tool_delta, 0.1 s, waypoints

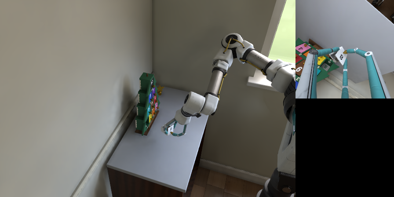R 119 1045 970, -27 93 25, -30 17 -94, 35, tips 0 -27 200, 11 8 201, -25 17 202. Base. Camera 1912, -1 64 77, 100 1 0

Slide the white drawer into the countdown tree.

R472478513489493471486t500518496i498497499m516478493 B499501500
